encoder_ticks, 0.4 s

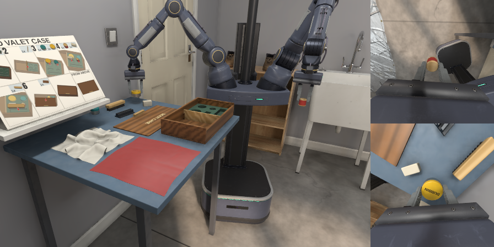R joints 66 23 -11 92 -1 46 -94, 172 -641 77, 0 0 -100, 33 -94 0, 53. L joints -4 18 -2 121 -28 46 -2, 373 215 132, 0 0 -100, -43 -90 0, 30. Torso joints 538. Base. Camera 1495 -207 451, -92 -10 -39, -11 99 1
2798,2315,1917,3090,2041,2571,974,53,1998,2255,2029,3419,1731,2567,2025,30,538,0,0,2048

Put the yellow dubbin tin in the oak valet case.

2679,2186,1913,3222,1964,2582,1120,43,1998,2255,2029,3419,1732,2567,2025,0,538,0,0,2048
